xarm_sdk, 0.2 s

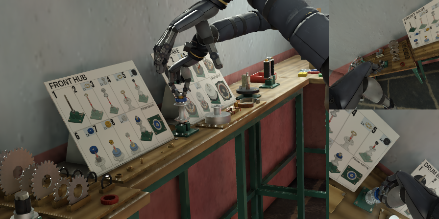R 564 -344 995, 0 0 -100, 91 -42 1, 9, tips 15 35 124, 24 58 125, 6 61 125, -10 40 63, -21 39 56. L 465 353 1190, 0 0 -100, -100 0 0, 96, tips 15 12 123, 21 -106 124, 4 -106 125, -13 -107 122, -28 -104 102. Base. Camera 362 1483 1353, 14 -97 -22, -99 -13 -7
right.set_servo_cartesian([563.6, -344.3, 995.3, 179.6, 0.1, 65.2])
right.set_gripper_position(83)
right.move_thumb(15.2, 35.0, 124.3)
right.move_index(23.7, 58.1, 125.0)
right.move_middle(5.6, 60.6, 125.4)
right.move_ring(-9.6, 39.9, 62.7)
right.move_little(-20.9, 39.2, 56.4)
left.set_servo_cartesian([464.8, 353.0, 1189.8, -180.0, 0.0, -90.0])
left.set_gripper_position(850)
left.move_thumb(15.1, 12.0, 123.1)
left.move_index(21.1, -105.7, 124.2)
left.move_middle(4.0, -106.2, 125.3)
left.move_ring(-12.5, -106.9, 121.5)
left.move_little(-28.1, -104.4, 102.2)
base.move(0.0, 0.0, 0.0)

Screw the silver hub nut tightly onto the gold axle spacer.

right.set_servo_cartesian([563.8, -345.0, 995.5, 179.9, 0.2, 61.6])
right.set_gripper_position(0)
right.move_thumb(16.5, 50.7, 118.9)
right.move_index(22.3, 51.4, 122.7)
right.move_middle(5.5, 52.5, 122.0)
right.move_ring(-9.7, 40.0, 59.9)
right.move_little(-19.9, 39.7, 54.7)
left.set_servo_cartesian([464.8, 352.8, 1189.8, -180.0, 0.0, -90.0])
